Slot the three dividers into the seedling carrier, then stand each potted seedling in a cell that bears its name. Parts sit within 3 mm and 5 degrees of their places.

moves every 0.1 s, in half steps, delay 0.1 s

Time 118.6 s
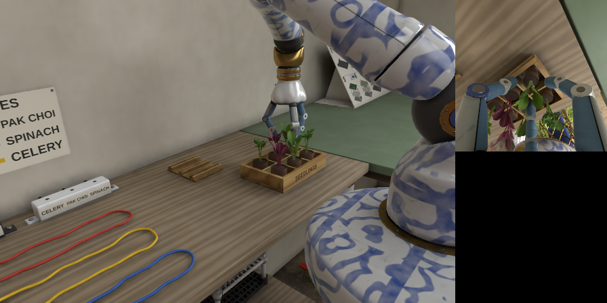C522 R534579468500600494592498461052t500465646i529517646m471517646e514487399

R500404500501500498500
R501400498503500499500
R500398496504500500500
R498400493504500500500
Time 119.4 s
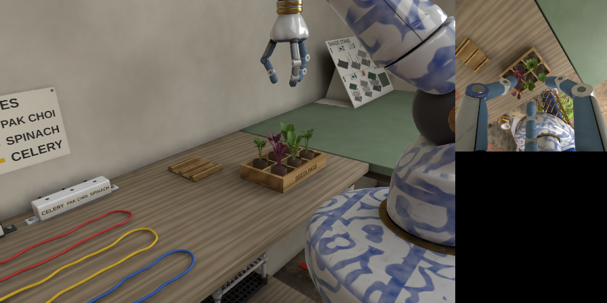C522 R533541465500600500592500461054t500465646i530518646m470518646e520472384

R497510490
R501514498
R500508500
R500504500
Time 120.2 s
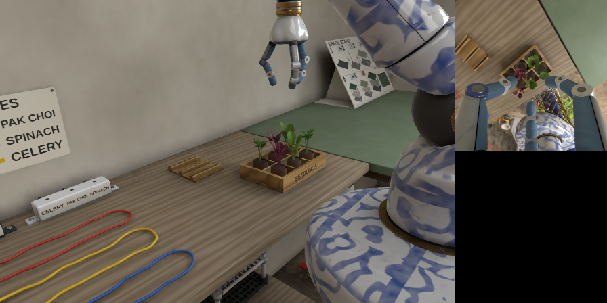C522 R533543463500600500592500461054t500465646i530518646m470518646e520472384

hold
hold
hold
hold
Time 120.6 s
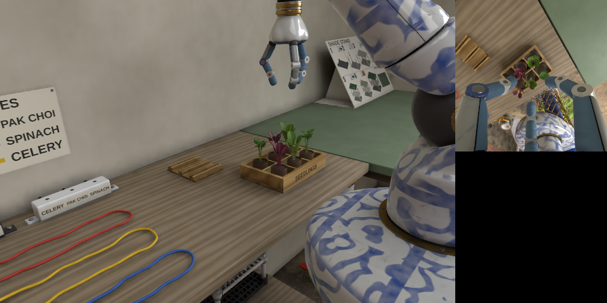C522 R533543463500600500592500461054t500465646i530518646m470518646e520472384

hold
hold
hold
hold
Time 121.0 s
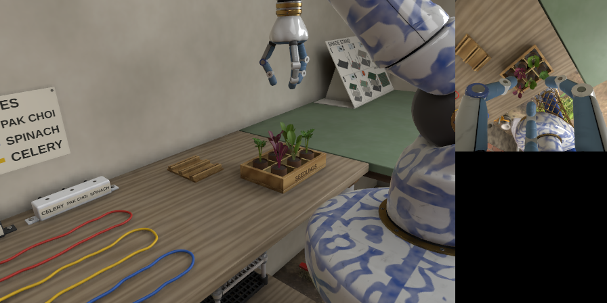C522 R533543463500600500592500461054t500465646i530518646m470518646e520472384

done
